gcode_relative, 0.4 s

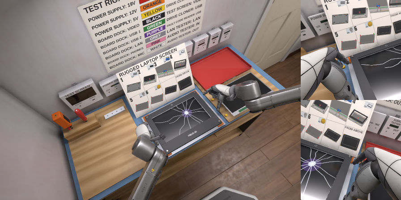R 665 -159 868, 1 34 -94, 100 -5 -1, 74, tips 9 -10 133, 16 112 134, 7 47 80, -11 43 71. L 664 219 869, 1 -34 -94, -100 -6 1, 74, tips 9 10 133, 17 -113 134, 6 -47 80, -11 -44 71. Base. Camera 335 300 1726, 51 -17 -85, -46 -88 -10

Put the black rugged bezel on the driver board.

T1 G91 G1 X0.5 Y-1.6 Z-31.3
T2 G91 G1 X-1.3 Y-1.5 Z-31.1 A0.0 B0.0 C0.5 S73.9
